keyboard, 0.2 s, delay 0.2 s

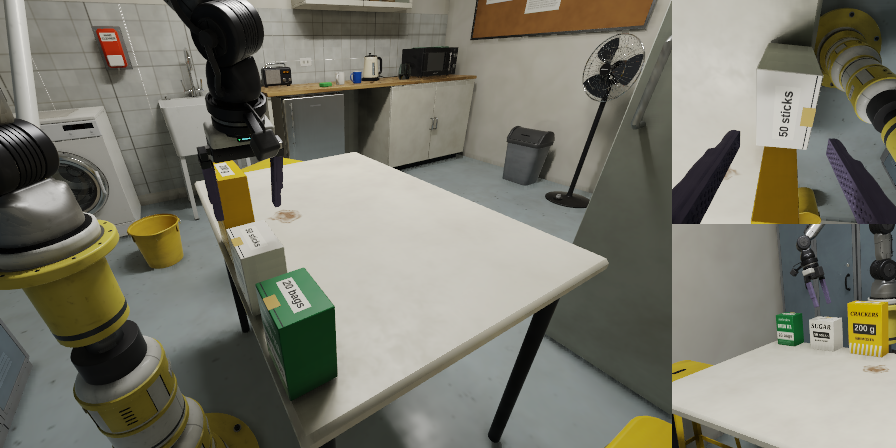R -144 202 438, -14 95 27, -88 1 -48, 80. Camera 387, -1 48 88, 100 3 0

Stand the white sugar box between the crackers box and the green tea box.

> r11
